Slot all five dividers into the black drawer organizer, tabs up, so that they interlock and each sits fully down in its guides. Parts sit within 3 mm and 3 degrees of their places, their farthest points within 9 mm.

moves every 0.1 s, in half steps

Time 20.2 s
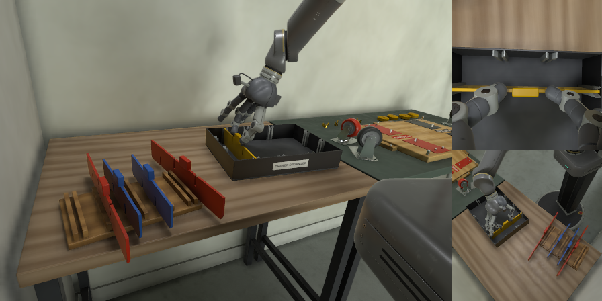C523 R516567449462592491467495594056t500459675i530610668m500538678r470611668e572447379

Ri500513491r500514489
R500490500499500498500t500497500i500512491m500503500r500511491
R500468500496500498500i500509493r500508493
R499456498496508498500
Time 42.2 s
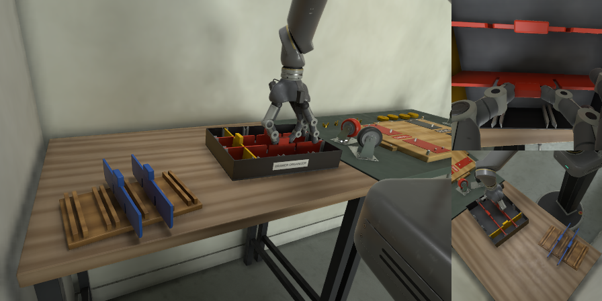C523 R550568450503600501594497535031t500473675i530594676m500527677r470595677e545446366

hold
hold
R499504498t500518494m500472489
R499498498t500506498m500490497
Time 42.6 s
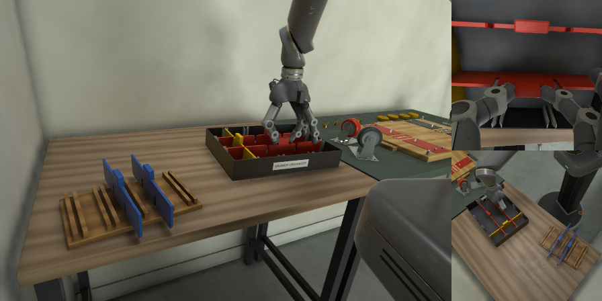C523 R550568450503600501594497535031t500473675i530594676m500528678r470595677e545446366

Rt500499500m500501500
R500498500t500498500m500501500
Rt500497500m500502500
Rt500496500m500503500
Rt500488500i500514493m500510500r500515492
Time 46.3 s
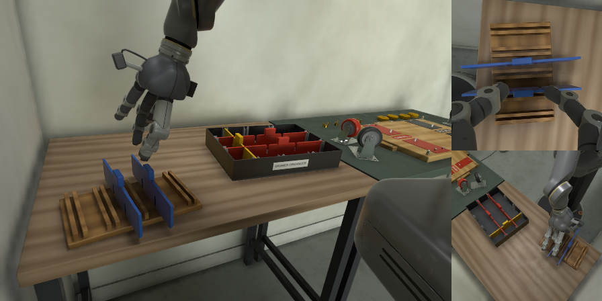C523 R460552381467593484450497586050t500462676i530622659m500536678r470622659e546428342

R461534470496476505500
R479526485498486504500
R492510495
hold
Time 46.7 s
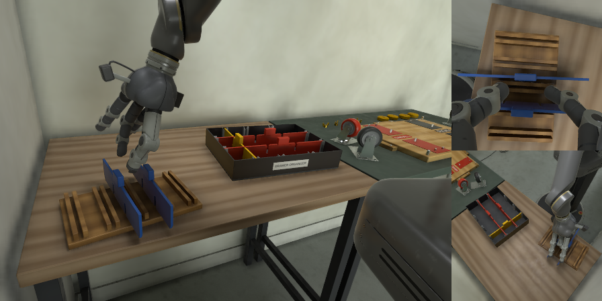C523 R456557378467592479442497582050t500462676i530622659m500536678r470622659e543433346

hold
hold
hold
R490516492
R479534485
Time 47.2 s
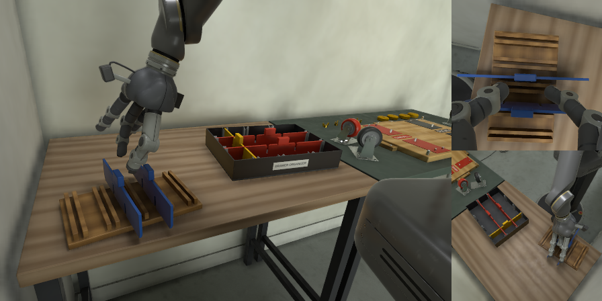C523 R456557378466592480443497582050t500462676i530622659m500536678r470622659e542433347

R476540484
R485532491t500505500i500503497m500496500r500502498
R494518494m500495500
R499506498t500505500
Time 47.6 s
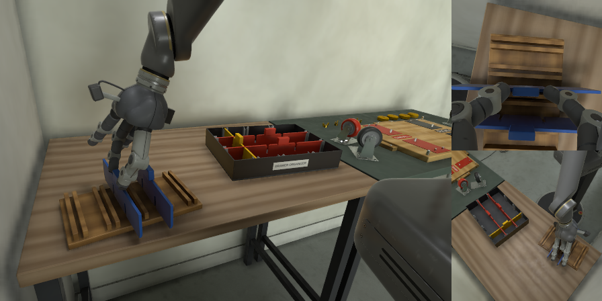C523 R452565375467592479442498582047t500464676i530622660m500534678r470622660e538437348

Rt500505500m500495500r500503497
Rt500505500m500495500
Rt500505500
Rt500505500m500495500
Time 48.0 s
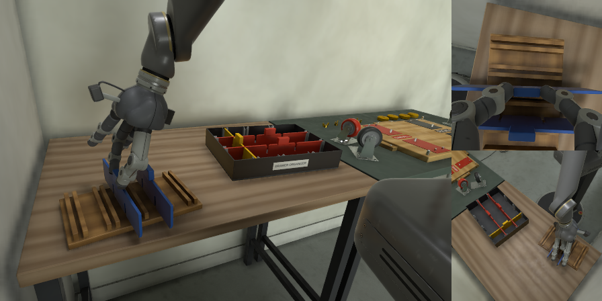C523 R452565375467592479443497582036t500469676i530621660m500529678r470621660e538437348

Rt500505498i500503497m500493498r500503497
Rt500513495i500500499m500479492r500500499
R500496500t500522491i500496503m500466485r500497503
R500474500i500493505r500494505
R500448500t500515495i500493505m500476492r500492506
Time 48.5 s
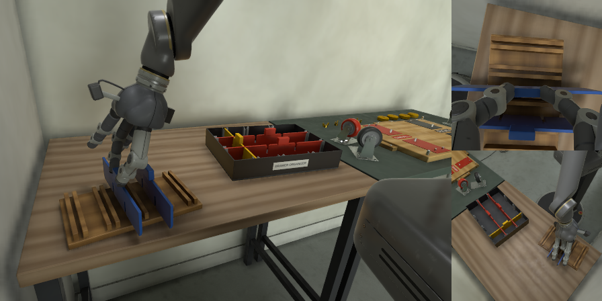C523 R452563375467592479443498582032t500472675i530613666m500527677r470617664e539436347

R500422500i500496503m500477492r500492506
R504406502t500512497i500499501m500480494
R522408520500502500500t500514496m500476492r500496502
R541426540499504498500t500517494m500473489r500498501
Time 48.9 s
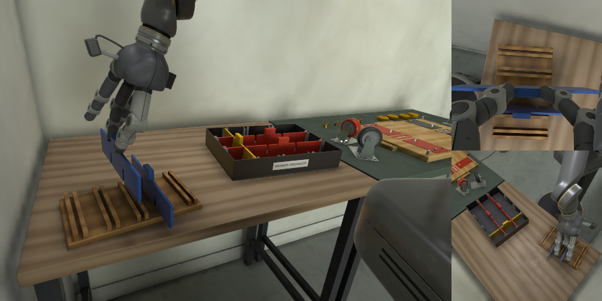C523 R454544376466592480443497582032t500471676i530608670m500527677r470609670e546429342

R560458559499504498500t500520493m500470488
R572486571500506500500t500522492m500466486r500496503
R577498575500506500500t500523491m500465485r500495503e527494516
R578500574500506500500r500497502e522498517
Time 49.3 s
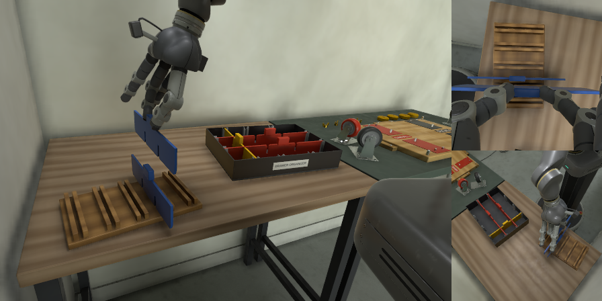C523 R469539391465592482447497585031t500472675i530608670m500526677r470605672e553426344

R576500573499508498500r500501499
R576500573499508498500r500500499
R577498575500506500500
R577498575500506500500r500497502
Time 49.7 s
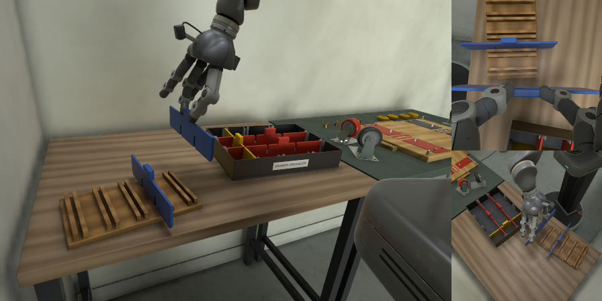C523 R485539408465592483451497587031t500472675i530608670m500526677r470603672e559426349

R576500573500506500500r500494503
R576502573500506500500
R577500575502508499500r500498501
R578498574502508499500r500498501
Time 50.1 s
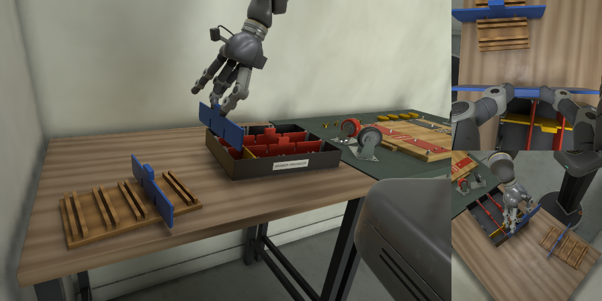C523 R503539424464592485456497590031t500472675i530608670m500526677r470598675e564428356

R576498573500506500500
R576500573500506500500
R576502573500508500500
R576502573500508500500
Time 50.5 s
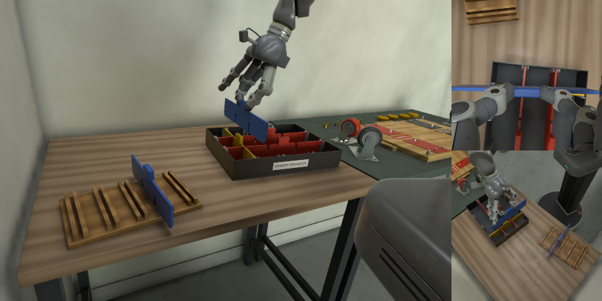C523 R519539441463592487461497592031t500472675i530608670m500526677r470597676e569433364

R575512571502506499500
R569524566502506499500
R547538546500506500500
R526544526500504500500
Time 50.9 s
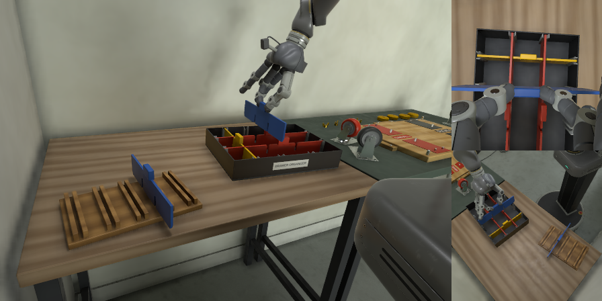C523 R534544454463592488465498594031t500472675i530608670m500526677r470597676e573440373

R511528510
R501508502
hold
hold
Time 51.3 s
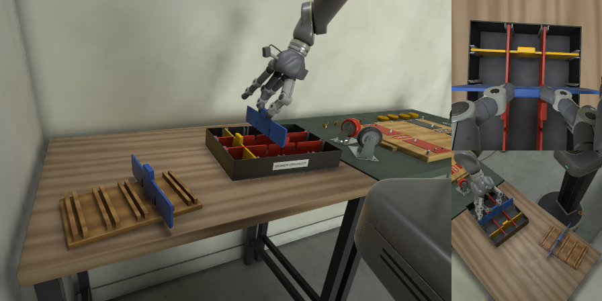C523 R535548456463592489466498594031t500472675i530608670m500526677r470597676e574442375

hold
R502498499
hold
hold
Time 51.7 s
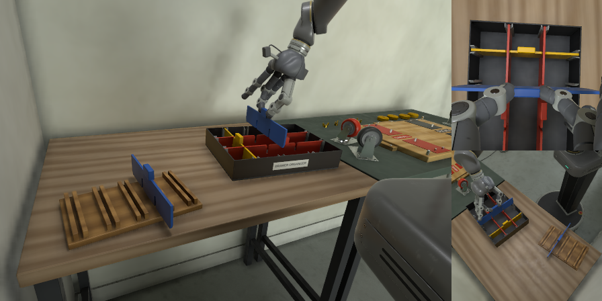C523 R535548456463592489466497594031t500472675i530608670m500526677r470597676e574442375

R498512501494500499500
R498524501491500496500
R498526501493502497500
R500520500
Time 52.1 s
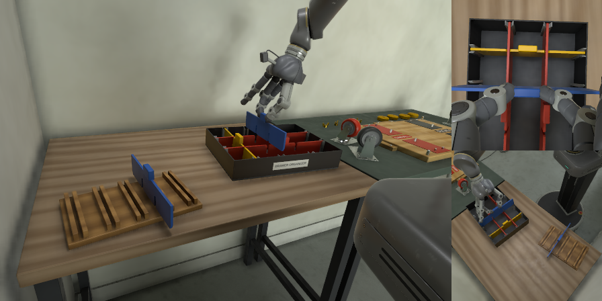C523 R535552456464592485466502594031t500472675i530608670m500526677r470597676e573445378

R502512499500500500500e490508504
R500512500e490508504
R498514504
R499514506
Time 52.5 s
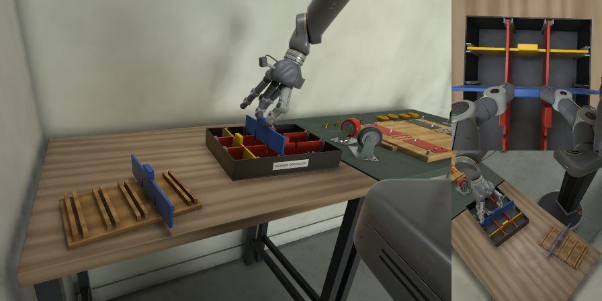C523 R535555456464592485466502594031t500472675i530608670m500526677r470597676e571447379

R500514504
R500516500
R501522497503500501500
R502530496506500501500
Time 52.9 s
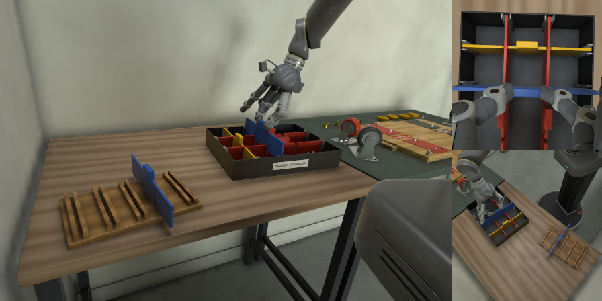C523 R535559456464592486466501594031t500471675i530608670m500526677r470597676e571448380

R502536496506500501500
R501536494506500501500
R501534497
R502528499
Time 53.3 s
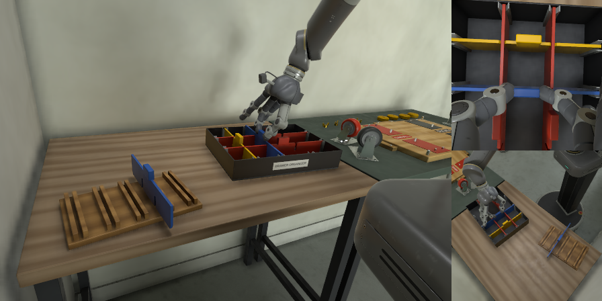C523 R535567456463592489466498594031t500471675i530608670m500526677r470597676e572449381

R502516499
hold
hold
R500504500504502502500t500512496m500482494
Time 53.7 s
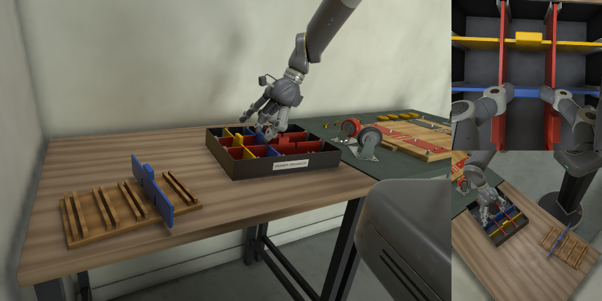C523 R535568456463592489466498594031t500472675i530608670m500526677r470597676e572450381

R501498497506502501500t500500501m500499500
R501496497t500499500m500501500
R500498500503500501500t500497500m500502500
Rt500496500m500502500
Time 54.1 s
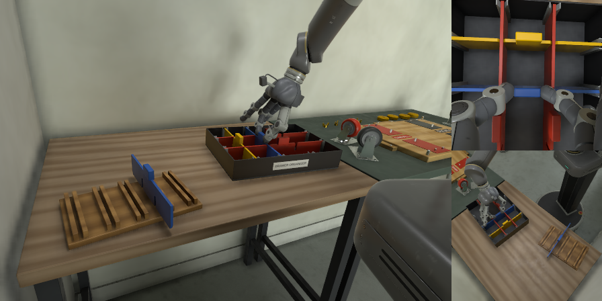C523 R535567455462592491467495594036t500470675i530608670m500529678r470597676e572448380

Rt500491500i500505497m500507500r500508496
Rt500488500i500508494m500509500r500516491
Rt500487500i500511492r500516490
Rt500489500i500508494r500513491
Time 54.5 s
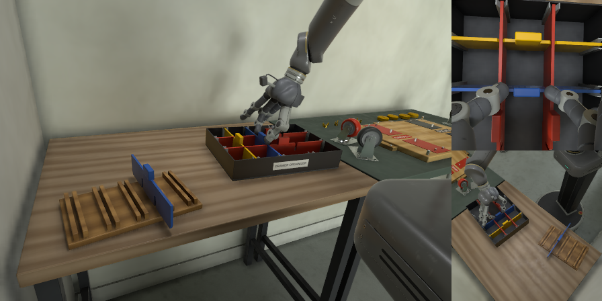C523 R535567455462592492467495594054t500460675i530613667m500537678r470610669e573448380

R499496498t500490500m500504500r500511492
R497474499497498499500t500492500i500505496r500511491
R495448496494498499500t500499500i500505495m500503500r500508493
R480434479497496499500t500503500i500505495
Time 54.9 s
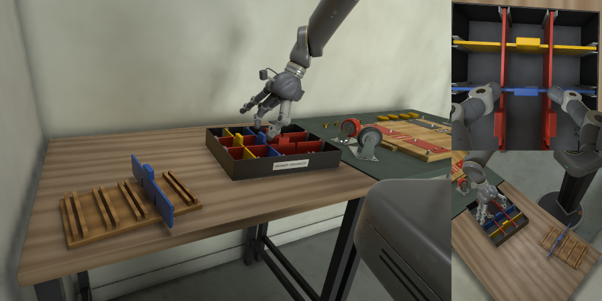C523 R535561455463592490466497594066t500451675i530619662m500541678r470622659e572446379

R459434457500494500500i500505496r500503498
R441454438500492500500t500504500
R430480428499492498500i500508493
R428494425497492499500i500505496
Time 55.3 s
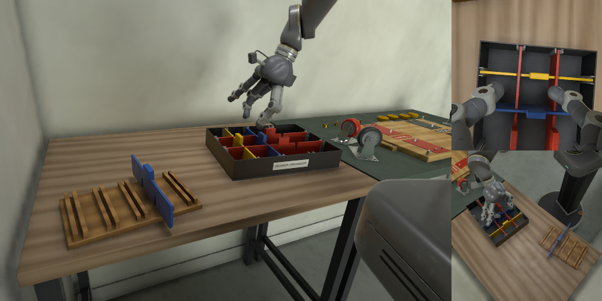C523 R523552442463592488461497592063t500455675i530622659m500541678r470625657e569437369

R427498423498492501500t500504500m500496500
R429498424500494500500t500505500m500495500
R428498422500494500500
R427500423500492500500t500502500i500499500
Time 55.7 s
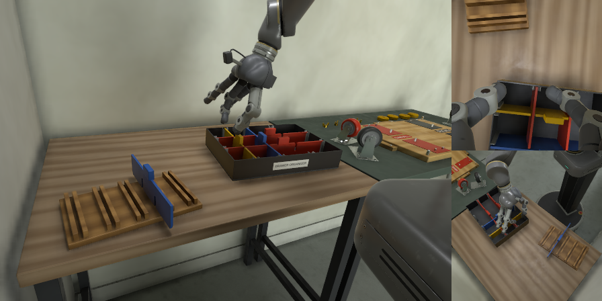C523 R506551425464592486457497590055t500459676i530625657m500538678r470625657e564431360

R428500425500492500500t500508499i500496504m500487497r500496503
R427498423498492501500t500502500i500499500m500496499r500499500
R428498422497494499500t500508499i500496504m500489498r500496503e470490467
R429500424500494500500t500499501i500501499m500506502r500503498
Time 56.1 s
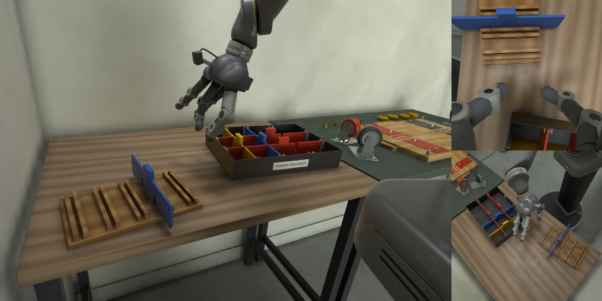C523 R490551408465592483452498588043t500463675i530621660m500530676r470622659e558429353

R428500422500492500500i500505496
R428502425500492500500i500505496
R432510427500492500500
R445526442
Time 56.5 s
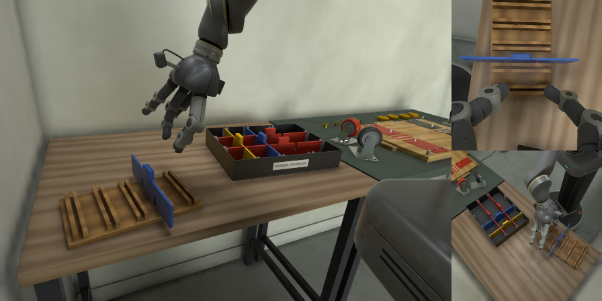C523 R476552393466592482447497585049t500463676i530625657m500535678r470625657e552428347

R465534463498496501500t500499500
R484522482
R495506496i500502498
hold
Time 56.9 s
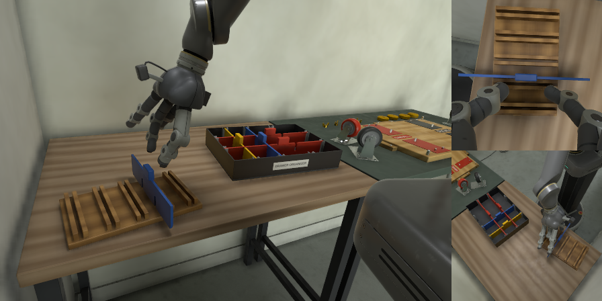C523 R469557386467592480445498584050t500462676i530623658m500536678r470624658e549430348

hold
hold
hold
R490518492
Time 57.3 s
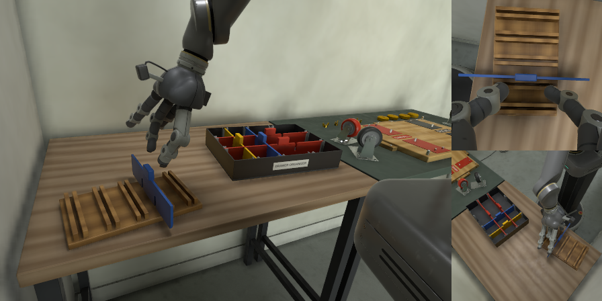C523 R469557386466592480445498584050t500462676i530623659m500536678r470624658e549430348

R480534487
R478538488
R485532491t500505500i500502498m500495500
R494518494
